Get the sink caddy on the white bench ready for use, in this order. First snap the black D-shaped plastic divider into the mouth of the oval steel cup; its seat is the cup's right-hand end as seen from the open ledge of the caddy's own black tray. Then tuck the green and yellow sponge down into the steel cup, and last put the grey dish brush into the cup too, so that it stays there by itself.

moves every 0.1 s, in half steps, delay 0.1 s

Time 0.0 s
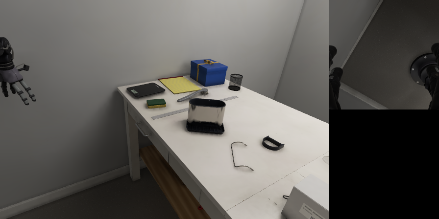C529 R325609467498599511591507458126t518426647i518574647m482574647r482426647e333548436

hold
R508500505t500506500i500494500m500494500r500506500
R517500513504502500500t500512500i500489500m500489500r500511500
R540498531508504501500t500511500i500489500m500489500r500511500
R565496549512506503500t500509499i500490499m500490499r500510499
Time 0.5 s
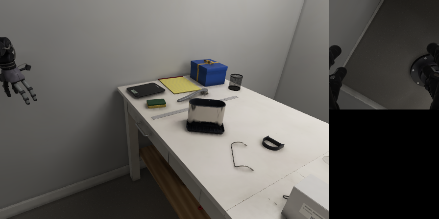C529 R329609469498599514590508457110t518437647i518563647m482563647r482437647e337548437

R590496563514508503500t500506500i500489500m500489500r500511500
R605494570516508501500t500505500i500489500m500489500r500511500
R617492573518508499500t500505500i500488500m500488500r500512500
R621490567520510499500t500507500i500489500m500489500r500511500
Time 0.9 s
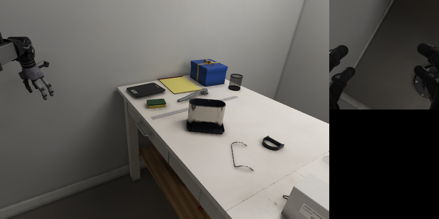C529 R349608483497597524588514454090t518444647i518550647m482550647r482450647e354548444

R626488562520510499500t500508500i500489500m500489500r500511500
R626488556520510498500t500508500i500488500m500488500r500512500
R628488552518510495500t500509500i500488500m500488500r500512500
R629486546518510495500t500509500i500488500m500488500r500512500
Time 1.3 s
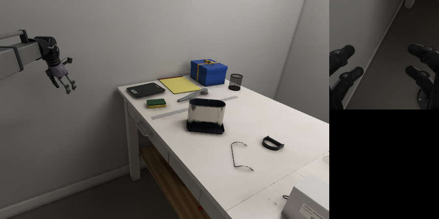C529 R376605495501593537584519450066t518454647i518537647m482537647r482463647e375548448

R631486540516510495500t500509500i500488500m500488500r500512500
R634484534517510493500t500511500i500488500m500488500r500512500
R634484530517510493500t500512500i500488500m500488500r500512500
R637484522515510493500t500512500i500494500m500494500r500506500
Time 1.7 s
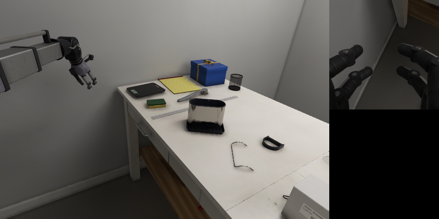C529 R403602503507588547582522447039t518468647i518523647m482523647r482477647e396548449

R639484516515510491500t500512500i500495500m500495500r500505500
R638484510513510491500t500503499i500497499m500497499r500503499
R640484504513510491500t500509497i500483494m500483494r500517494
R641486498511512491500t500503500i500499500m500499500r500501500
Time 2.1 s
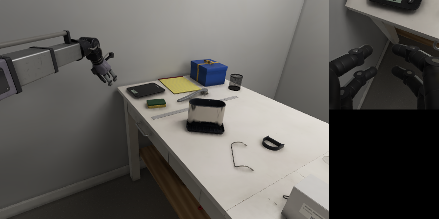C529 R428599505514583553579523444025t518477646i518518646m482518646r482482646e411548448

R641486493511512491500t500503501
R637486486509510491500t500501502
R638486478507510490500
R636488474507512490500
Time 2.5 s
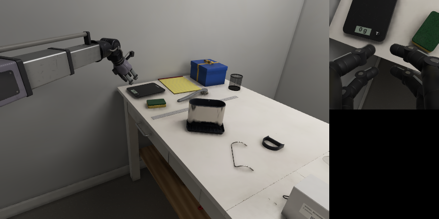C529 R457596503522579557576522440019t518481647i518517647m482517647r482483647e432548445

R637490468505512490500
R633490462503510490500
R632492456503510492500
R630492450503512492500
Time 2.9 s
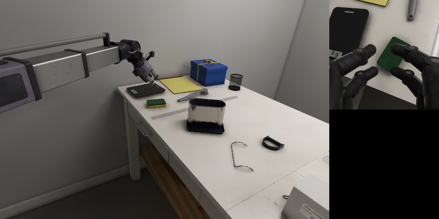C529 R489594494532575558573519434019t518482647i518517647m482517647r482483647e456548437

R628494445501512492500
R627494441499512492500
R625496435499510492500
R619496433498510494500
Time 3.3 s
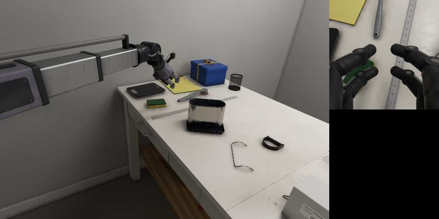C529 R515593482541573555568516429019t518482647i518517647m482517647r482483647e475548428

R618496429498512494500
R618498423496512494500
R612498418496510494500
R611498414496512494500
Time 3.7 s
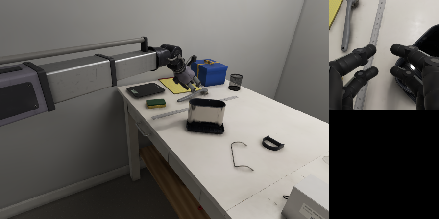C529 R539592466547572550563512423019t518482647i518517647m482517647r482483647e493548417

R607498414496512496500
R605500410496512496500
R601500405494510496500
R602500399494510496500
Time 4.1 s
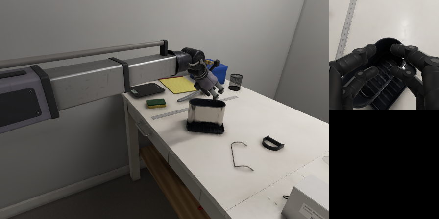C529 R561592447553572545557508418019t518482647i518517647m482517647r482483647e509548403

R596500401494510496500
R592500399494512496500
R588500394494512496500
R586498392496512496500
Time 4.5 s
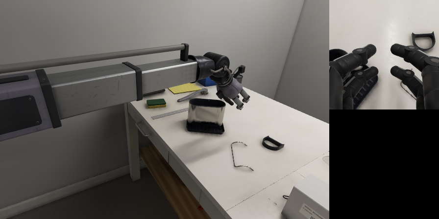C529 R580592425558572538551504414019t518482647i518517647m482517647r482483647e523548388

R573500405496510498500
R558500418496508498500
R541500441496506498500
R525500462
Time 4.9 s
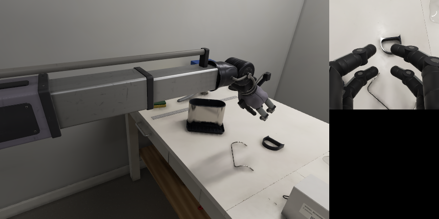C529 R593592408561572533546501411019t518482647i518517647m482517647r482483647e533548376

R514500479
R507500490
hold
hold
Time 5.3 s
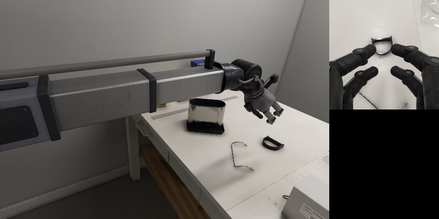C529 R595592405561572532546500411019t518482647i518517647m482517647r482483647e534548374

R500500502498500500500
R504504504494496500500
R510508507488490501500
R521516512478478500500
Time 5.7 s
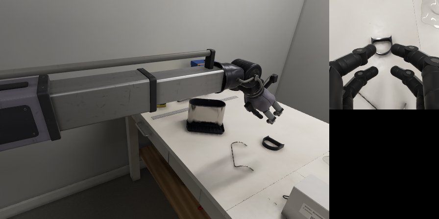C529 R595593406561573531548498412019t518482647i518517647m482517647r482483647e535548374

R531522518468466502500
R538528523458454503500
R542530525454446503500
R542530525456442505500
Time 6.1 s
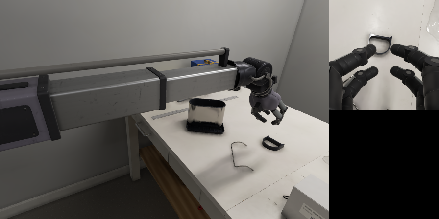C529 R602598410551582526572476435019t518482647i518517647m482517647r482483647e549548382

R542528525457440507500
R540526525459440507500
R538524525459438507500
R536522523463436509500
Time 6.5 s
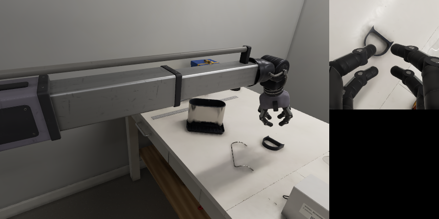C529 R610604415536591520592468480019t518482647i518517647m482517647r482483647e566548391

R536518523467436512500
R536516523471434512500
R534514523475438512500
R529510518479444512500
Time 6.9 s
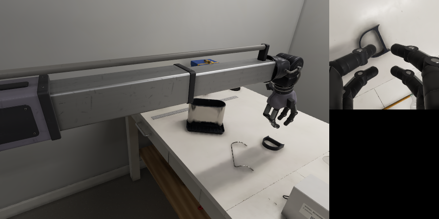C529 R617607419521597513593476529019t518482647i518517647m482517647r482483647e582548399

R523508514483456511500
R515504509489470507500
R510502507494482504500
R504500502498492502500
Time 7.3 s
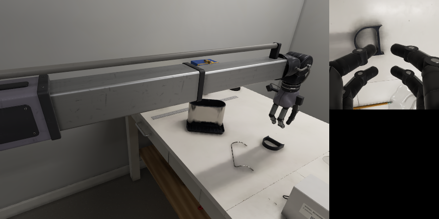C529 R620609421513599508584485552019t518482647i518517647m482517647r482483647e590548404

hold
hold
R500500500500500500500
R500508500e500508500
R500524500e500524500
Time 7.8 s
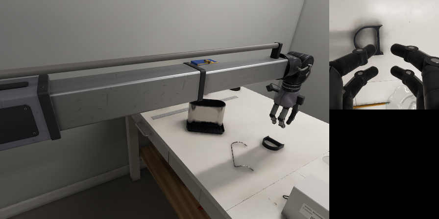C529 R620609421513599508583485553019t518482647i518517647m482517647r482483647e591548404

R500540500e500538500
R502554500e502546502
R500562500e504548502
R500560500e504546502
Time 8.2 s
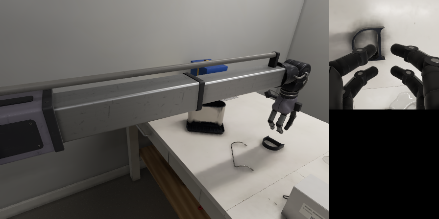C529 R621618421512599508584486553019t518482647i518517647m482517647r482483647e591557404

R500558500e500546502
R500558500e500546500
R500558500e500546500
R500554500e500546500
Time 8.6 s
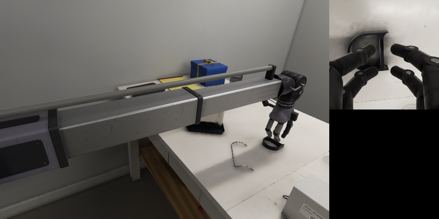C529 R620628421512599508584486553019t518482647i518517647m482517647r482483647e591567405

R500544500e498544498
R500528500e498528498
hold
hold
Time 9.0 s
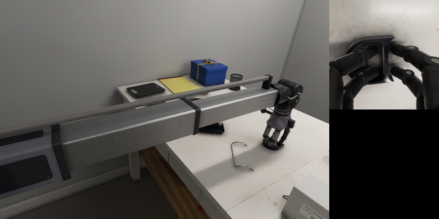C529 R620634421512599508584485553016t518485646i518517647m482517647r482485646e591573404

Rr500497501
Rt500496501
Rr500497501
R504500502t500496502
R502496502t500496502r500496502
R502494500t500496502
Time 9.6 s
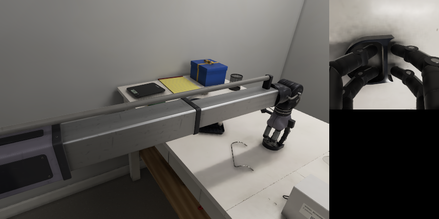C529 R620634421512599508584485553017t518484646i518517647m482517647r482483646e591573404

hold
Rt500499500r500499500
Rt500501499r500501499
Rt500502499r500502499
hold
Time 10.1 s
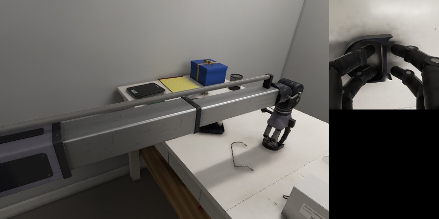C529 R620633421513599508583485553019t518482647i518517647m482517647r482482647e591572404

R502498500i500498499m500498499r500502499
R504500500t500505498i500492497m500492497r500508497
R506500498t500504500i500496500m500496500r500504500
Rt500504500i500497501m500497501r500503501
Rt500503501i500498502m500498502r500502502
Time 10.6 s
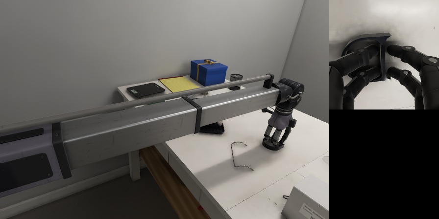C529 R621633421513599508583485553010t518486646i518513646m482513646r482486646e591572404

Rt500504500i500496500m500496500r500504500
Rt500504500i500495500m500495500r500505500
Rt500505500i500495500m500495500r500505500
Rt500502500i500499500m500498500r500501500
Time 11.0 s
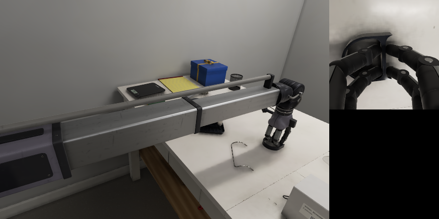C529 R621633421513599508583485553003t518490647i518509647m482509647r482490647e591572404

Rt500511494i500483491m500483491r500517491
Rt500523486i500466477m500466477r500533478
Rt500531478i500456464m500456464r500544465
hold
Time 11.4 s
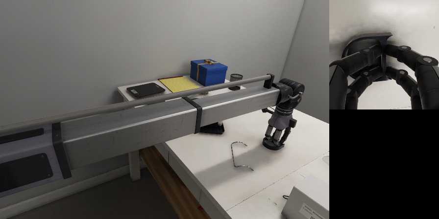C529 R621633421513599508583485553000t518493645i518507646m482507646r482492645e591572404

Rt500529480m500458466r500542467
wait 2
R502498500
R502490500e500488502
R500476500e500476500
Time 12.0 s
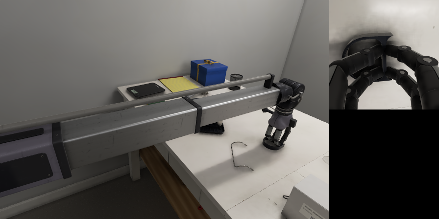C529 R622632421513599508583485553000t518493645i518507646m482507646r482493645e592571404

R498460500e498462500
R500448500e498454500
R500440500e496452498
R500440500e496452498
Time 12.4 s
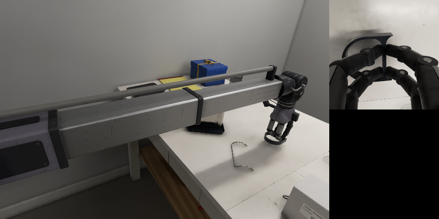C529 R622623421513599509583484553000t518493645i518507646m482507646r482493645e591563404

R500440500e498454500
R500442500e500454500
R500442500e500454500
R500442500e500454500
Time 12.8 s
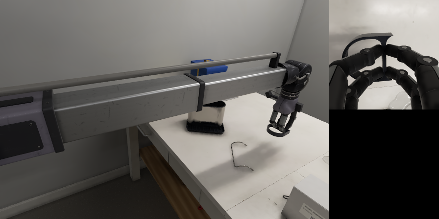C529 R621613421513599509583484553000t518493645i518507646m482507646r482493645e591552404

R500440500e498454500
R500442500e500454500
R500442500e500454500
R500448500e502454502
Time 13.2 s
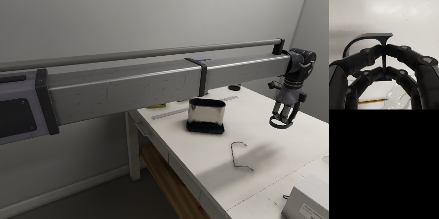C529 R621603421513599509583484553000t518493645i518507646m482507646r482493645e591542404

R500460500e502460502
R500476500e502476502
hold
hold
